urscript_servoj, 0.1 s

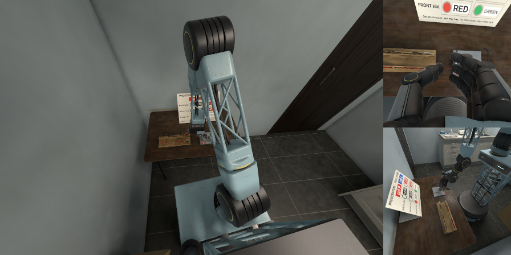R joints -11 38 -5 137 18 -24 86, 618 19 191, 49 -11 -87, -13 -99 5, 16, tips 0 -20 175, 30 16 177, 0 19 178, -30 16 177. Torso joints 597. Camera 14 187 1022, 61 -13 -78, -21 -98 0
servoj([-0.1887, 0.6587, -0.0805, 2.3889, 0.3159, -0.4163, 1.5029])
rq_move(229)
set_thumb([0.000, -0.020, 0.175])
set_index([0.030, 0.016, 0.177])
set_middle([0.000, 0.019, 0.178])
set_ring([-0.030, 0.016, 0.177])
set_torso([0.597])

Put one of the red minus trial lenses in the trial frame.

servoj([-0.0330, 0.6516, -0.0504, 2.4057, 0.1860, -0.4317, 1.4999])
rq_move(254)
set_thumb([0.000, -0.017, 0.175])
set_middle([0.000, 0.015, 0.177])
set_ring([-0.030, 0.017, 0.178])
